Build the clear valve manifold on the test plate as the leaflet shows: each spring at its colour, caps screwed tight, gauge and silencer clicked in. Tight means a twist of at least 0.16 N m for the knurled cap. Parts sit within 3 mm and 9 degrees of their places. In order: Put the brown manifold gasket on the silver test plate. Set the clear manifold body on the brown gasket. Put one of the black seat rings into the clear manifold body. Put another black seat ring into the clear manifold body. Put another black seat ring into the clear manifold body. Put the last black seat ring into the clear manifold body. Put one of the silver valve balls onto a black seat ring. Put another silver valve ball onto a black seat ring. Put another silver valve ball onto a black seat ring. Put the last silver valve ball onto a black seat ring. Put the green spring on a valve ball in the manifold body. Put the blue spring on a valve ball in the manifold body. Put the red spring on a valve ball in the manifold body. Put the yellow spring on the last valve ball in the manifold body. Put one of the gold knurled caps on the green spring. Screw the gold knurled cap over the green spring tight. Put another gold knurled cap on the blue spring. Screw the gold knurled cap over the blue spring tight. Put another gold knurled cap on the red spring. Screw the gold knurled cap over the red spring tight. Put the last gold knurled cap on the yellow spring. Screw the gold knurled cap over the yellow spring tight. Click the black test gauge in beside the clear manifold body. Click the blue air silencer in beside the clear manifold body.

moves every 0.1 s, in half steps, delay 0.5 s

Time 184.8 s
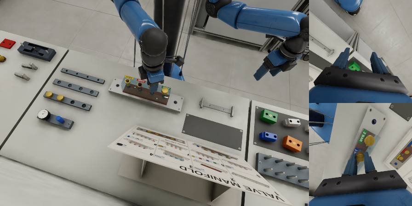C564 R504649339500600500523500403025e473603412 L616645353500600500595500531064e566610411

R500498500500564500500
hold
hold
R500500500500492500500
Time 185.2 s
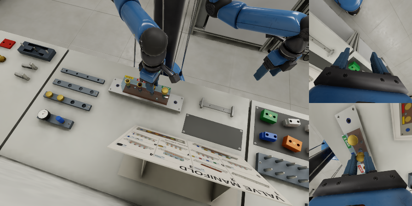C564 R504649339500600500444500417025e473603412 L616645354500600500595500531064e566610411

R500500500500454500500
R500500500500412500500
R500500500500394500500
R501500502500392500500
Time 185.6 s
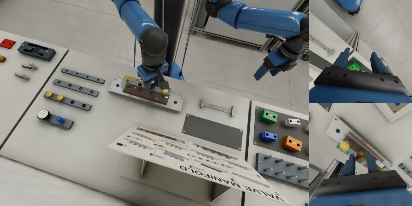C564 R504649339500600500417500445035e473603412 L616645354500600500595500531064e566610411

R501498502500392500500
R500498500500390500500
R500500500500390500500
R500500500500390500500
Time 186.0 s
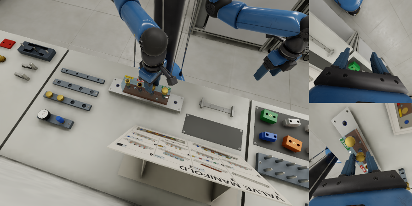C564 R504649339500600500449500414035e473603412 L616645354500600500595500531064e566610411

R500500500500390500500
R500500500500392500500
R500500500500392500500
R500500500500390500500
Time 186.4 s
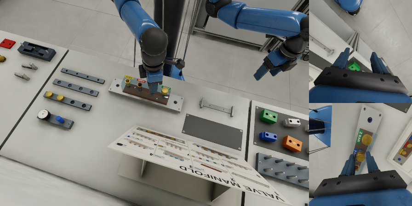C564 R504649339500600500529500404035e473603412 L616645354500600500595500531064e566610411

R500498500500390500500
R498498501500392500500
R498500501500392500500
R501500502501392502500
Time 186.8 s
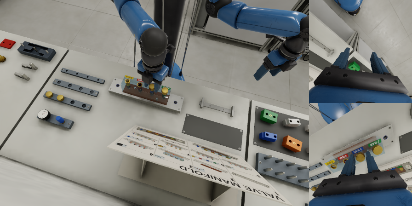C564 R504650339500600500590500457035e473603412 L616645354500600500595500531064e566610411

R501500502498390501500
R500500500500390500500
R500500500500392500500
R500498500500392500500
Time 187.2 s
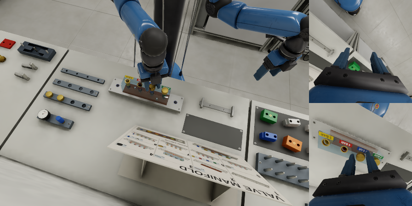C564 R504649339500600500593499538035e473602412 L616645354500600500595500531064e566610411

R500500500500390500500
R500500500500390500500
R500500500500392500500
R500498500498392501500
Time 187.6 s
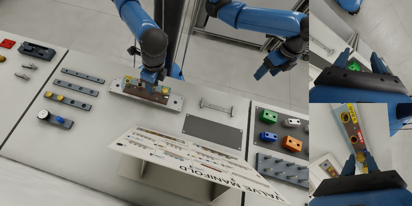C564 R504649339500600500534500594035e473602412 L616645354500600500595500531064e566610411

R500498500498390501500
R501500502500390500500
R500500500500392500500
R500500500500400500500
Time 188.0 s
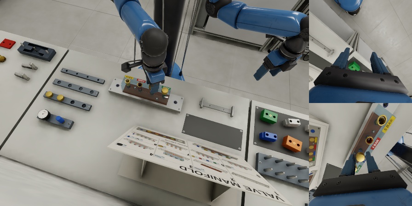C564 R504650339500600500453500588035e474602412 L616645354500600500595500531064e566610411

R500500500500436500500
hold
hold
R500498500500500500466
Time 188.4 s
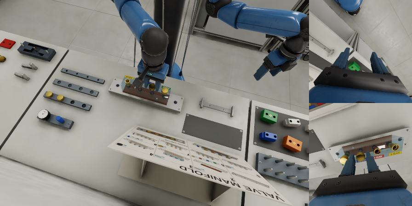C564 R504649339500600500403500525035e474603412 L616645354500600500595500531064e566610411

hold
hold
hold
hold
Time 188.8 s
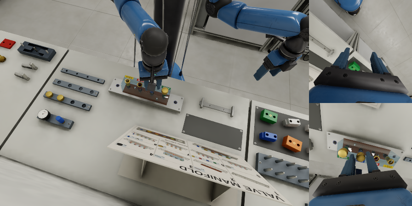C564 R504650339500600500401500487035e474603412 L616645354500600500595500531064e566610411

hold
hold
hold
R500500500500546500500
R500500500500594500500
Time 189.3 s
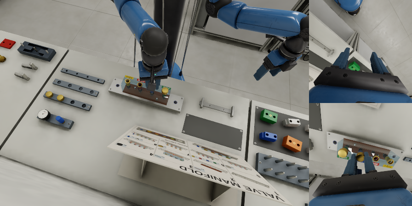C564 R504649339500600500401500486025e474602412 L616645354500600500595500531064e566610411

R500500500500608500500
R500500500500608500500
R500500500500610500500
R500500500500610500500
R500500500500608500500
R500500500500610500500
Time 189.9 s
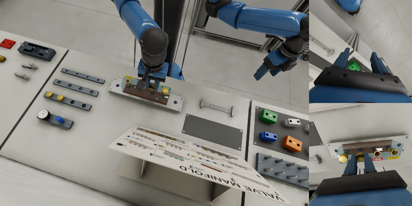C564 R504649339500600500405500531025e474602412 L616645354500600500595500531064e566610411

R500500500500610500500
R500500500500608500500
R500500500500608500500
R500500500500610500500
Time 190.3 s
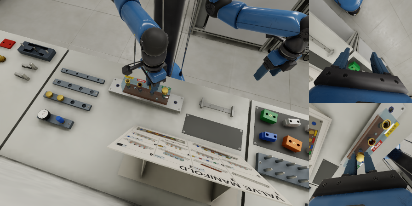C564 R504649339500600500459500591025e474602412 L616645354500600500595500531064e566610411

R500500500500610500500
R500500500500608500500
R500500500500608500500
R500500500500610500500
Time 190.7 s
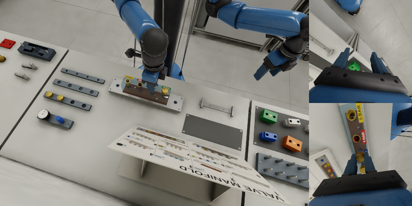C564 R504649339500600500540500592025e474602412 L616645354500600500595500531064e566610411

R500500500500610500500
R500500500500608500500
R500500500500608500500
R500500500500610500500
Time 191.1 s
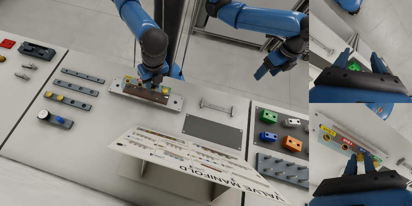C564 R504650339500600500594500533025e474602412 L616645354500600500595500531064e566610411

R500500500500610500500
R500500500500610500500
R500500500500610500500
R500500500500608500500
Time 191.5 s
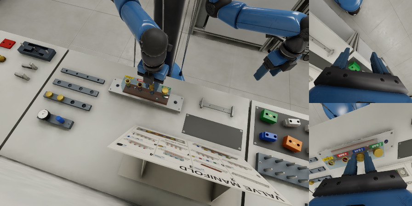C564 R504650339500600500588500452025e474602412 L616645354500600500595500531064e566610411

R500500500500608500500
R500500500500610500500
R498500501500610500500
R498500501500602500510
